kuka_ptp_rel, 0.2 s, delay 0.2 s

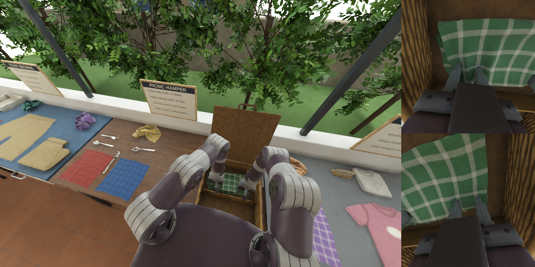R joints -3 57 46 73 0 3 3, 392 -172 23, 1 0 -100, 0 -100 0, 35. L joints -28 77 8 91 5 4 23, 389 15 24, 0 -1 -100, 1 -100 1, 35. Torso joints 877. Base. Head 15 48. Camera 19 20 951, 64 17 -74, 26 -97 0

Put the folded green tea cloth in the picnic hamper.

R: PTP_REL {A1 0.43, A2 0.06, A3 -0.08, A4 -0.08, A5 -0.01, A6 0.15, A7 -0.49}
R: GRIP(43.8)
L: PTP_REL {A1 0.41, A2 -0.20, A3 0.33, A4 0.11, A5 0.47, A6 -0.21, A7 -0.91}
L: GRIP(44.1)
